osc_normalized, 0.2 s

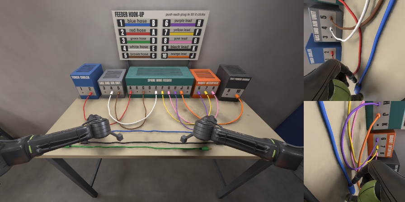R 492 -313 15, 2 -71 -71, 100 2 1, 13, tips 15 27 125, 16 67 126, 6 44 74, -10 40 66, -21 39 60. L 488 330 16, -1 71 -70, -100 -3 -1, 14, tips 15 -26 125, 15 -67 125, 7 -43 74, -10 -41 66, -21 -39 60. Base. Camera 110 1 516, 79 1 -62, 1 -100 0

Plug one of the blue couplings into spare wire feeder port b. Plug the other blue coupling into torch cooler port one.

[-0.004, 0.000, -0.025, 0.000, 0.000, 0.000, 0.73, 0.000, 0.000, 0.000, 0.000, 0.000, 0.000, 0.000, 0.000, 0.000, 0.000, 0.000, 0.000, 0.000, 0.000, 0.000, -0.002, 0.001, -0.026, 0.000, 0.000, 0.000, 0.72, 0.000, 0.000, 0.000, 0.000, 0.000, 0.000, 0.000, 0.000, 0.000, 0.000, 0.000, 0.000, 0.000, 0.000, 0.000, 0.000, 0.000, 0.000]
